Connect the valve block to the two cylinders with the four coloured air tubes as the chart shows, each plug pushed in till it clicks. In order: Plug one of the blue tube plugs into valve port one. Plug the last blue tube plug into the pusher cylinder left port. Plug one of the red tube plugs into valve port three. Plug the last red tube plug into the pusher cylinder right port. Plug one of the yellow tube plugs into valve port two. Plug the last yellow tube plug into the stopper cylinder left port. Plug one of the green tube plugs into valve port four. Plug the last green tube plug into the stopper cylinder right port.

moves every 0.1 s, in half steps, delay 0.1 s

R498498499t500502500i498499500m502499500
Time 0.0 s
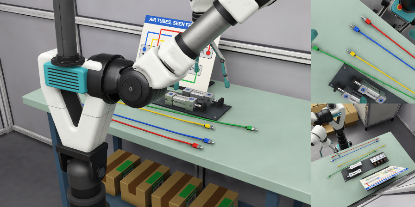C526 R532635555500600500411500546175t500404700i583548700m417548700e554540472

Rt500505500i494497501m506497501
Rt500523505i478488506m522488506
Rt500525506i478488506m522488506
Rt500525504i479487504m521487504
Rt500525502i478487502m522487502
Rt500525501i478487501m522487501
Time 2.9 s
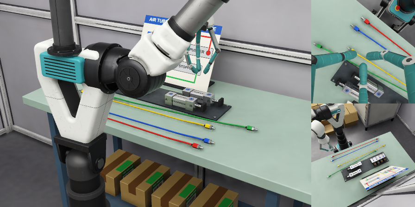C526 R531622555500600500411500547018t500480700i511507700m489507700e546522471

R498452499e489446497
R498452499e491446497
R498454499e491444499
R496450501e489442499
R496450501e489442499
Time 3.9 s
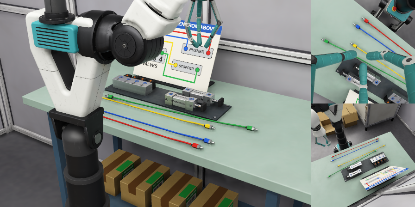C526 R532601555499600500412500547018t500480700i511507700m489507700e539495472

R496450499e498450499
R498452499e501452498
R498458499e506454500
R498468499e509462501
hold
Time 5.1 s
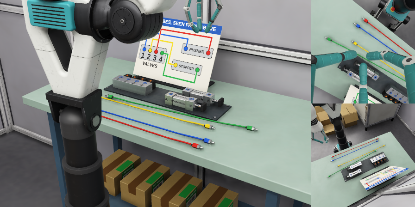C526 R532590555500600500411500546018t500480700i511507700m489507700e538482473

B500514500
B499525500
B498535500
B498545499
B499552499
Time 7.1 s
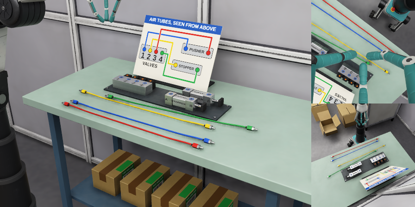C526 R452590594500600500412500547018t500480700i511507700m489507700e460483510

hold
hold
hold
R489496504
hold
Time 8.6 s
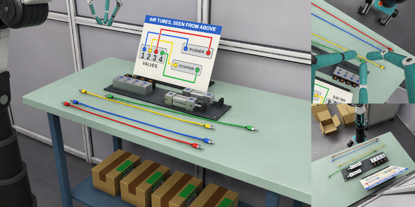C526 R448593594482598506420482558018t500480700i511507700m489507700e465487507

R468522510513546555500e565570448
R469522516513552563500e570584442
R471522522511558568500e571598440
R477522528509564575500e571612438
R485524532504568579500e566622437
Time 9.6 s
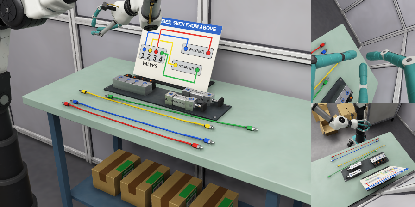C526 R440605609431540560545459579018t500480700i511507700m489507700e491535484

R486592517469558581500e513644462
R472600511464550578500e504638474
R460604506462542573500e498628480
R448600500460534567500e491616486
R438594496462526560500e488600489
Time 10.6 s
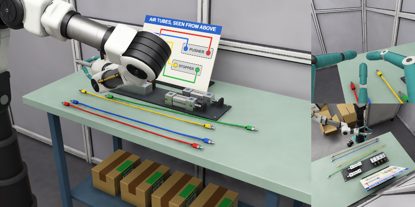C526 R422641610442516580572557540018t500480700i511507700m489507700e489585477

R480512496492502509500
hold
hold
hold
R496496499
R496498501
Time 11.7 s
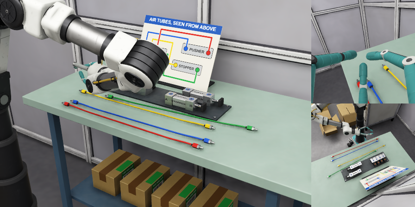C526 R420646614444521580571562534018t500480700i511507700m489507700e487591478

R506534546481510493500
R510540551477512495500
R512542557474514496500
R512542557472514496500e471576528
R511540555468514498500e465582534
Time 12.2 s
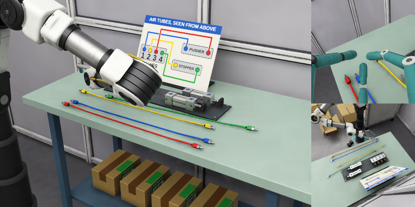C526 R423656625452537580575564516018t500480700i511507700m489507700e482607483

R510538551466514498500e459586538
R506536544463514501500e453586544
R503534535461514502500e448584548
R498528526459512504500e445580553
R491524518458510507500e443576558
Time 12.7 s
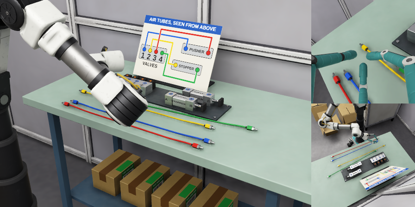C526 R426666634459557571575566490018t500480700i511507700m489507700e471628493

R486518509459506509500e441572560
R481512500461504508500e439564561
R479508492463502508500e439558559
R475502487465500509500e441550558
R474498483468496510500e445542557
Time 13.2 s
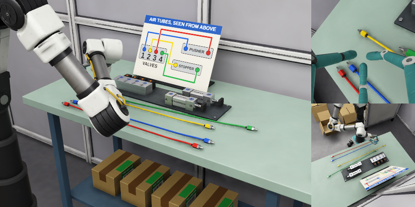C526 R423670634457572555570565470018t500480700i511507700m489507700e459640504

R474496479469496510500e450534553
R476494478473494508500e456526547
R479494479477494507500e463520541
R482492483483494505500e470516532
R485494486487496504500e478510524
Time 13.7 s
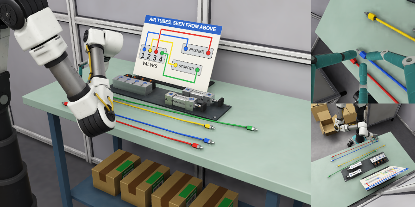C526 R417670628449578537566563459018t500480700i511507700m489507700e446649517

Re488506514
R494496495
hold
hold
R492508500
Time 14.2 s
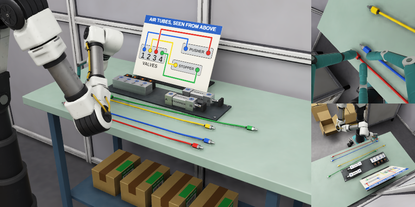C526 R416670627448578533566562458018t500480700i511507700m489507700e444650519

R487520504
R477538507
R472550511
R470558511
R473558513
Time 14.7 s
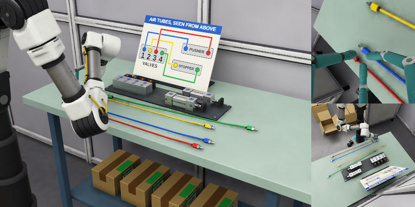C526 R412678629448578533566562458018t500480700i511507700m489507700e441651518

R478554509
R483546507
R487534504
R492522502
hold
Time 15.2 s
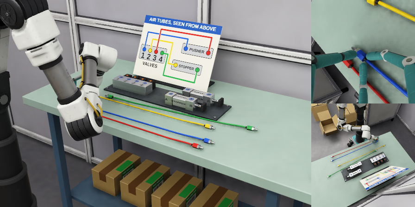C526 R409688630448578533566562458018t500480700i511507700m489507700e437653517

hold
hold
Ri488493496m512493496
Ri483490494m517490494
Ri484490494m517490494
Ri481493492m519493492
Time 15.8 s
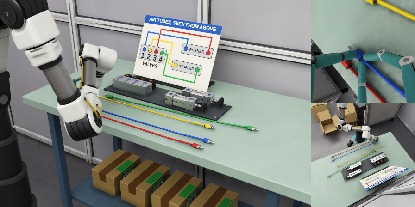C526 R409689630448578533566562458011t500480700i508500698m492500698e437653517

Ri477496491m523496491
Rt500501499i475500491m525500491
Rt500501498i474502490m526502490
Rt500501498i474502490m526502490
Rt500499500i474502490m526502490
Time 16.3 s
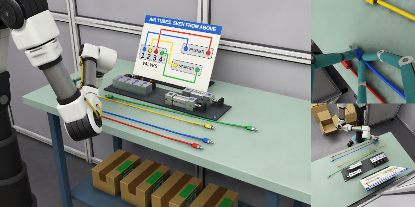C526 R409689630448578533566562458010t500481698i507503698m493503698e437653517

hold
hold
hold
R499480498
R503462495
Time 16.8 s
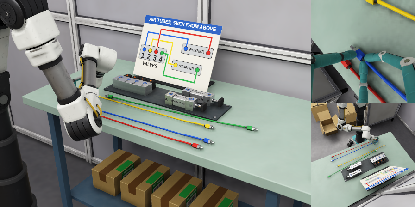C526 R409688630448578533566562458012t500480699i507505699m493505699e437653517

R508444493
R513442489
R510458491
R505478494
R499492498
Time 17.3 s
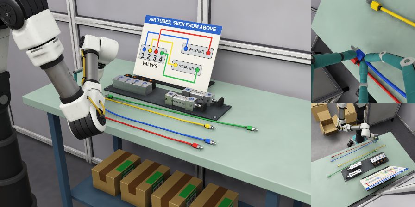C526 R411678629448578534566562458012t500480699i507505699m493505699e440652518

hold
hold
R501490502500496494500
R504482507500492485500
R509468516500486475500
R512458526500482466500
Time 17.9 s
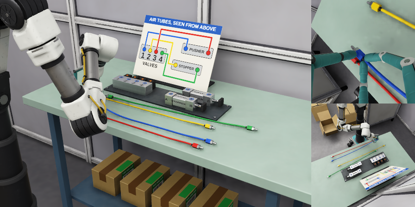C526 R412677629451581532571558460012t500480699i507505699m493505699e443650522

R516452531501478462500
R517452534500478460500
R516454537502478460500e559454576
R516456539502478460500e579436572
R519462540502478460500e581428571
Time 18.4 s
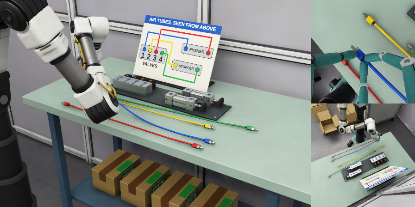C526 R417668636472592526590535474012t500480699i507506699m493505699e454642540

R519466542501478462500e569426573
R519468542501478462500e554428571
R520470544501478462500e538436568
R520474544501478462500e535432565
R521478546503478461500e528436563
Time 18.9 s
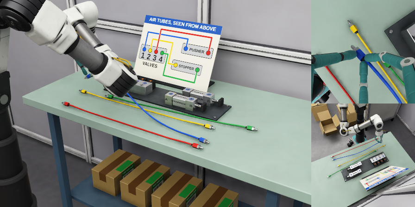C526 R424661646497597524599506490012t500480699i507506699m493505699e465626556

R523480545502478460500e517444555
R524484545502478460500e505458551
R524488545502478460500e499464544
R526492544502478460500
R530494541502478460500
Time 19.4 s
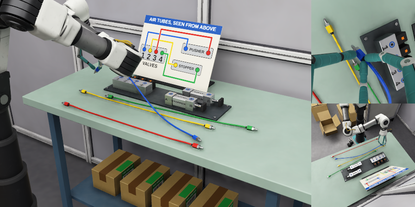C526 R431658656520594526597478505012t500480699i507506699m493505699e467618566

R532498540501478462500
R535502537501478462500
R538506534502478460500
R539510530502478460500
R540514527502478460500e511480507
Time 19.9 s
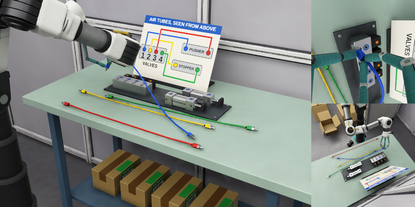C526 R442658666544583533582447522012t500480699i507506699m493505699e466611573

R538518522502478460500
R537520518502478460500
R530520509501478462500
R523518505502480466500
R514514504500486475500
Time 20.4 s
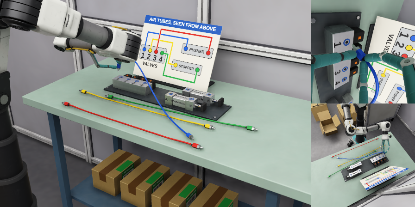C526 R451661671561567543558426534012t500480699i507506699m493505699e468609573

R507510502502492485500
R503502501500496494500
hold
R497498499
hold
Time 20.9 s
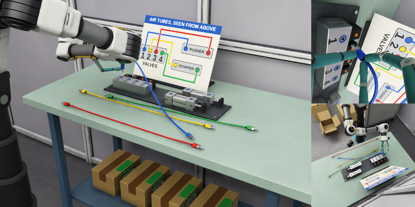C526 R453663672564561547549421536012t500480699i507506699m493505699e468609573

hold
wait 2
R494502495
R490508495
R489512493
R489514493
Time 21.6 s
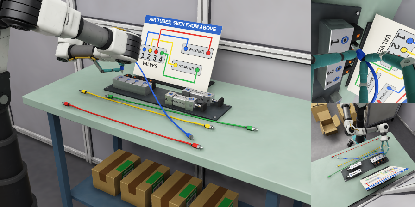C526 R452665671564561546549421536012t500480699i507506699m493505699e468610572

R492514494e499502498
R494514495
R496512499
R496510499
R496508501
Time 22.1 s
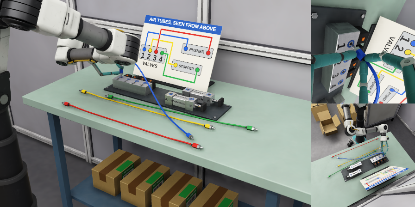C526 R451668671564561546549421536012t500480699i507506699m493505699e467611572

R496506501499500503500
R495502506491500511500
R497498509482500524500
R499496511477500532500
R502494508475500535500e518472503
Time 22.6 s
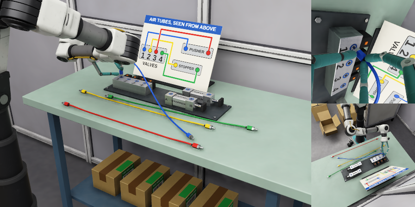C526 R451669672557572541558430542014t500480699i507508699m493507699e468610573

R499496504482500524500
Ri488486494m512487494
Ri486481492m515483492
Ri487478491m515482491
Ri484484491m518488491
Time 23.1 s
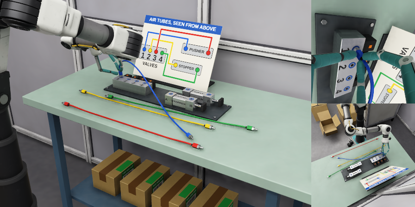C526 R451669672549580535565440547012t500480699i508499698m492498698e469607573

Ri481489491m521494491
R492504496i478495491m524499491
hold
hold
hold
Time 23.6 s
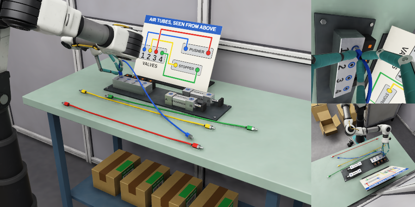C526 R451669672549580535565440547011t500480699i508499698m493499698e469607573

hold
R498506501
R499508503
R498514501i486502496m513502497
R496520499i479503493m519503495
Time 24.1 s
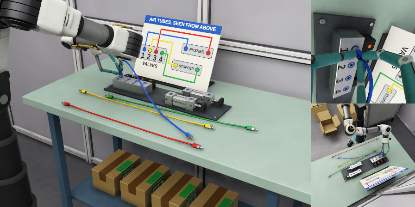C526 R451669672549580535565440547011t500480699i508501698m492501698e469607573

R496524499i474502491m524503493
R497524497i475500491m525499491
R497528497i477496491m524497491
R499530498i479492491m522493491
R499528498
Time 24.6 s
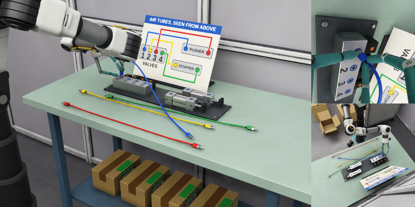C526 R450672672549579536564439547019t500480699i506511699m491512699e468609573

R499526496
R496526495
R496524495
R499512498
R503500501
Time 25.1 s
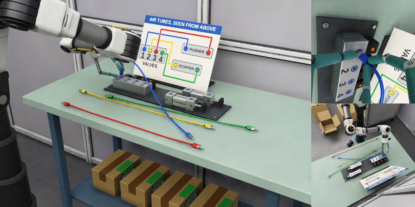C526 R450672672549579536564439546021t500480699i506513699m492513698e468609573

R506494505
R505490503
hold
R500496500498500501500
hold
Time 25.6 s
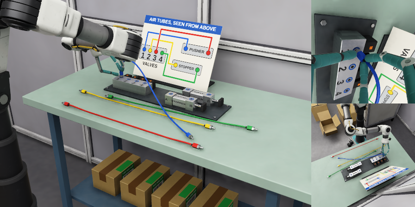C526 R451670672548580535565441548014t500480699i507506698m492506698e469608573

hold
hold
R493502498e504496499
R490504495
R490510495
R492516494
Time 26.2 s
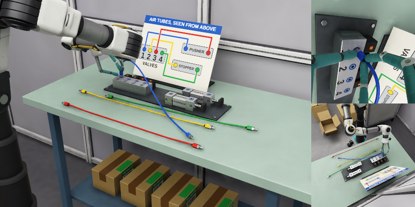C526 R451671672549580535565440547014t500480699i507507699m492507698e469608573

R492522496
R494526495
R495528497
R497532497
R497526497
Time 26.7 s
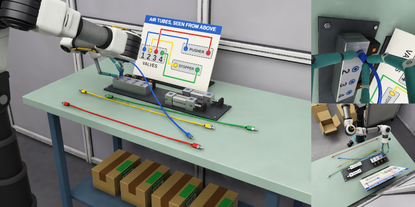C526 R450673672549580535564440547018t500480699i506511699m491511698e468609573

R496524495
R494522495
R494518495
R497506499
R500492500
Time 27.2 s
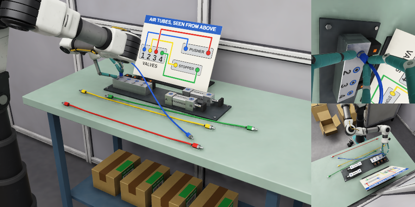C526 R450673671549580535564439547021t500480699i506513699m491513699e468610573

R503484501
R503482501e509486501
R498484501
R496488499i480493492
Ri483493494
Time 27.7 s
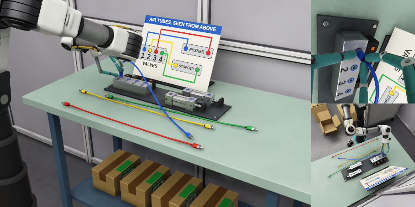C526 R451671672548581534565441548013t500480699i507506699m492505698e469608573

Ri486492495
Ri487492495m521496492
Ri489492495m519497492
Ri505503500m492505500
Ri508506500m490506500
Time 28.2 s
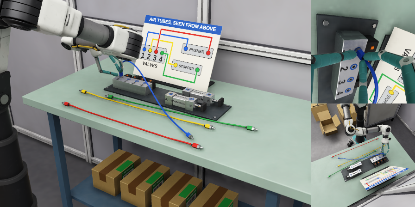C526 R451671672548581534565441548012t500480699i509503699m494503698e469608573

Ri509509500m491507499
Ri503503500m495503500
Ri497499500m501499501
Ri495496500m503497502
hold
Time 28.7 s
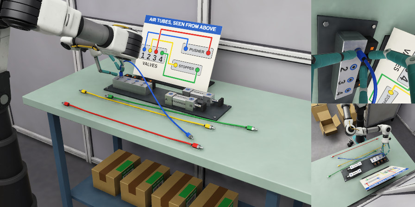C526 R450670672548581534565441548022t500480699i513508699m486508699e469608573

Rm502498501
hold
hold
R491490492
R481478481
R473460460496494501500
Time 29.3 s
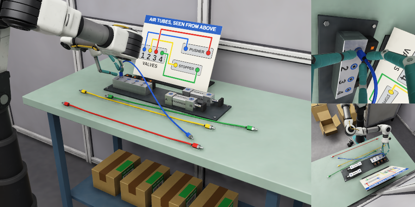C526 R449669671548581534565441548019t500480699i512507699m488506699e469608573

R471444442488488502500
R483432426480480504500e544464474
R497428417474476504500
R518432411470472505500
R532438408468470506500
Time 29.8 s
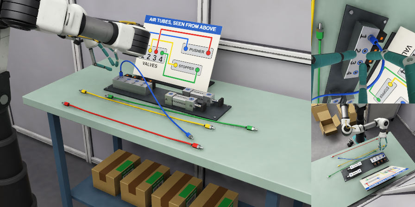C526 R447656654541586530558450565019t500480699i512507699m488506699e478601566

R547444410466470506500
R557450413466470506500e560442429
R564456415466470506500e556438426
R568462416466468506500
R570468417466468506500
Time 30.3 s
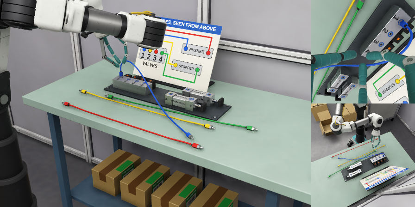C526 R459646634531594516541471587019t500480699i512507699m488506699e492589550

R574474420468470506500
R576480420468470506500
R578484421468470506500
R580490421468470504500
R581496422468470504500
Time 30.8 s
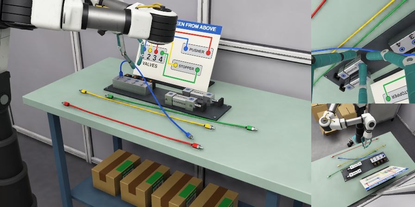C526 R477643615525597500519495598019t500480699i512507699m488506699e498580533

R579502423468470506500
R579506425468470506500
R579514425468470506500e506480452
R577520426468468504500
R575530426468468504500
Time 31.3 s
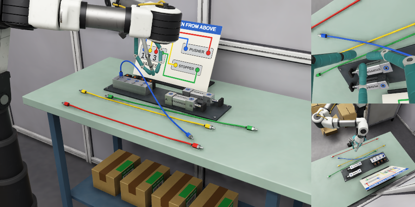C526 R495645597523596482495520598019t500480699i512507699m488506699e500576521

R571538425468468506500
R568550429468470506500
R563558432468470506500
R556570437468470504500
R547578443470468503500
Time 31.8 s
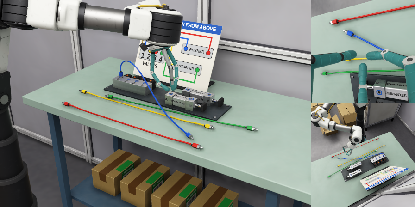C526 R511657580525590464471542586019t500480699i512507699m488506699e500577516

R536580453472470505500
R527574464474472504500
R515558474480480502500
R508538485e498512513
R501520491496494499500
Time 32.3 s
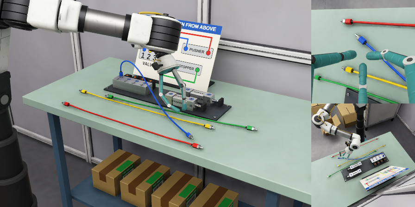C526 R518672572530583453455555570019t500480699i512507699m488506699e499583518

hold
hold
hold
hold
hold
R496496499
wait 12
R500506492500502500500
